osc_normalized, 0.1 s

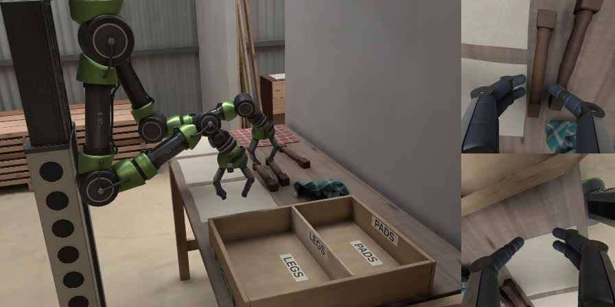R 397 -192 114, 0 0 -100, -96 26 0, 46, tips 0 -32 146, 12 31 146, -12 31 146. L 602 116 83, 0 0 -100, 100 0 0, 37, tips 0 26 144, 12 -27 146, -12 -27 146. Base. Camera 100 -1339 685, 23 91 -35, 96 -26 -4

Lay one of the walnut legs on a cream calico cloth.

[0.000, 0.000, 0.000, 0.000, 0.000, 0.000, 0.27, 0.000, 0.000, 0.000, 0.000, 0.000, 0.000, 0.000, 0.000, 0.000, 0.000, -0.002, -0.055, 0.000, 0.000, 0.000, 0.43, 0.000, 0.076, 0.020, 0.000, -0.054, 0.016, 0.000, -0.054, 0.016, 0.000, 0.000, 0.000]
